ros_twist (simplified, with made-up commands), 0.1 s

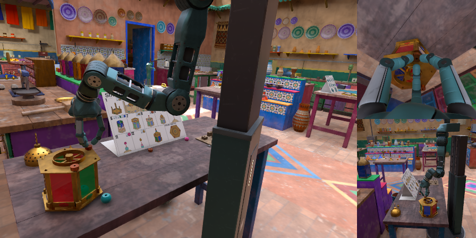R 336 223 166, -1 -1 -100, -100 7 1, 17, tips 0 -17 153, 15 9 153, -14 8 152. Base. Camera -250 672 466, 45 -85 -29, -87 -48 6

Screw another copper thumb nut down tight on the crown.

twist: {linear: {x: 0.000, y: 0.003, z: -0.030}, angular: {x: -0.02, y: 0.03, z: 1.79}}
gripper: {position: 0.017}
thumb: {thumb_x: 0.000, thumb_y: 0.000, thumb_z: 0.000}
index: {index_x: 0.000, index_y: 0.000, index_z: 0.000}
middle: {middle_x: 0.000, middle_y: 0.000, middle_z: 0.000}
cmd_vel: {linear: {x: 0.000, y: 0.000}, angular: {z: 0.00}}
